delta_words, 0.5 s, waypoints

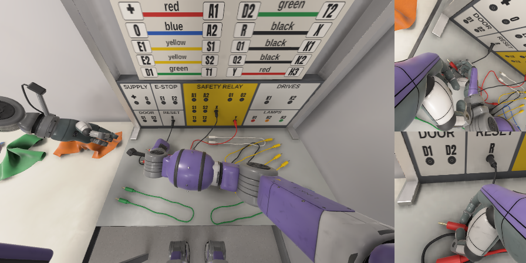R -203 542 301, -52 84 14, 35 6 93, 2, tips 18 34 105, 18 59 106, 6 43 72, -10 40 65. L -261 340 240, 94 26 -20, 12 -84 -54, 11, tips 17 -29 107, 17 -66 108, 7 -44 74, -10 -40 66. Base. Head 0 52. Camera 1361, 0 79 62, 100 0 0

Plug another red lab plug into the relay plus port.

R left 1 down 4 near 2 tipaway 0 open 5t500496502i499504502m500501502r500500501 L right 0t500500500i500500500m500500500r500500500 B500500500
